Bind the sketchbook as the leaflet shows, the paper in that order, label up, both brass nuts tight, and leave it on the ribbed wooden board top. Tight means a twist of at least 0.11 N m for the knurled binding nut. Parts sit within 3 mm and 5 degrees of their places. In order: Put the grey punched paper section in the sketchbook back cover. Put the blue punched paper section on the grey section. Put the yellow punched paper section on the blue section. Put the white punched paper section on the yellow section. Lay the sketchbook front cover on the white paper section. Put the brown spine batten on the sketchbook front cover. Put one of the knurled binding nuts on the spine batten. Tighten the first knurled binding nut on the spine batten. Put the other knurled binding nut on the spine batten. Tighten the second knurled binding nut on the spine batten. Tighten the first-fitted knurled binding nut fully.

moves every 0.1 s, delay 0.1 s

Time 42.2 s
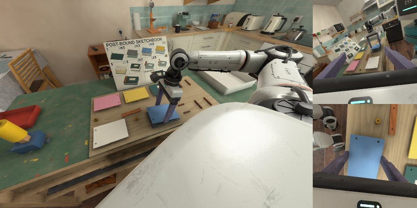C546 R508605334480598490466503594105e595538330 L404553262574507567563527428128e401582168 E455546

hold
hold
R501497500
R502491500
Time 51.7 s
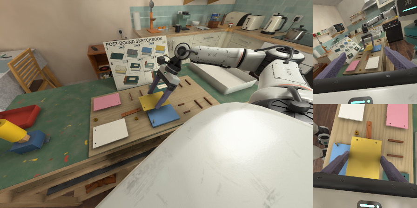C546 R499598348452586482463499593105e598537327 L404552262574507567563527428128e401581168 E455546

R530501475e526492472
R520501483e516496480
R510501491
R504501497499500499500
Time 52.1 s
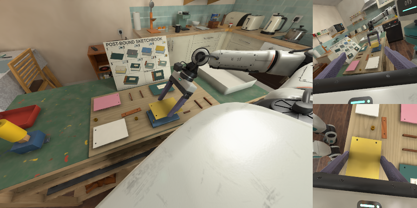C546 R512599337452586481462499593105e610533315 L404553262574507567563527428128e401581168 E455546

hold
hold
hold
hold
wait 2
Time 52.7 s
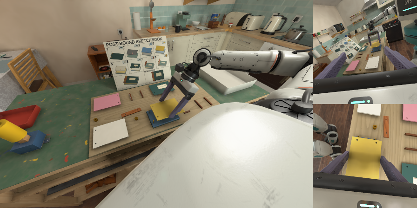C546 R513599337453586481462500593105e611533314 L404553262574507567563527428128e401582168 E455546

hold
R494501498
R489501495
R489501495500500501500
R491501496
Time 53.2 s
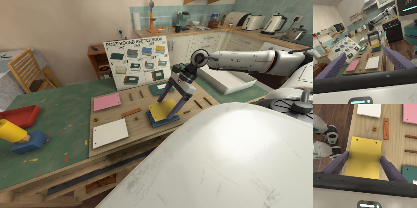C546 R510599335452586481462500593105e610533316 L404553262574507567563527428128e401581168 E455546

R495502498
R498503500
R500504500
R500505500
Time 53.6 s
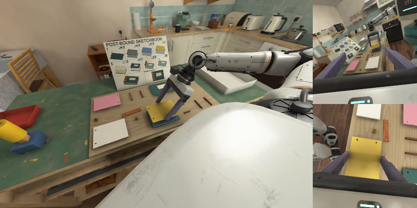C546 R508601335452585481462500593105e609534317 L404553262574507567563527428128e401581168 E455546

R500506500
R500505500
R500504500
R500504500
